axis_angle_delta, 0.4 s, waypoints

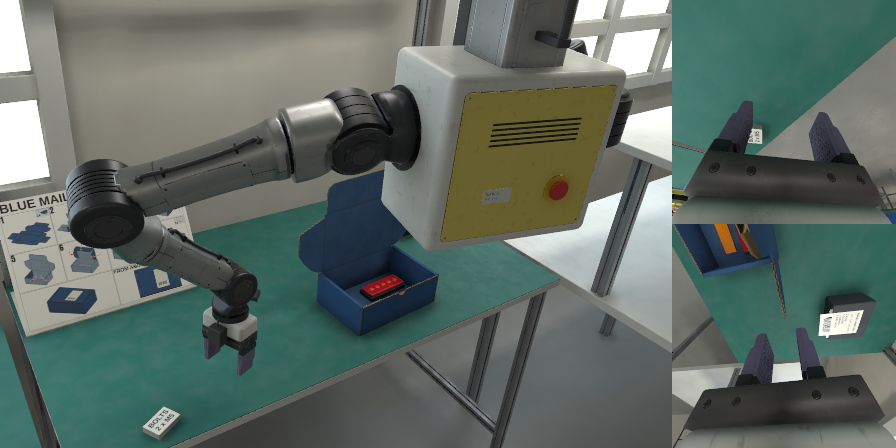R 500 -176 1069, 0 0 -100, 95 30 0, 31. L 163 405 891, -6 6 -100, -78 -63 0, 70. Base. Camera -767 589 1733, 80 -34 -49, -35 -93 7

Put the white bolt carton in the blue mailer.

right position: 0.0 0.0 0.0
left position: -5.1 13.2 -3.5; rotation: 0.16 0.11 0.98 6.0
base: 0.0 0.0 0.0
